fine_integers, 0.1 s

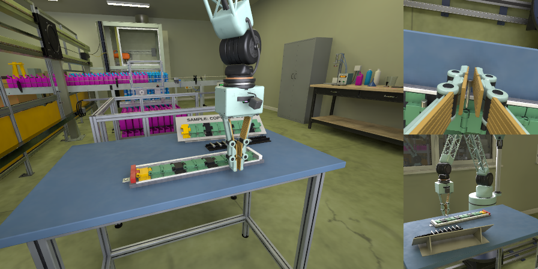R 342 -575 46, 0 0 -100, -1 100 0, 9. Camera -152 -304 324, 91 -29 -31, -31 -95 -3
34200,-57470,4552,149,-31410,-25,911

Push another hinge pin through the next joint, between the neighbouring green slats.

34405,-57384,4252,11,-31477,65,38
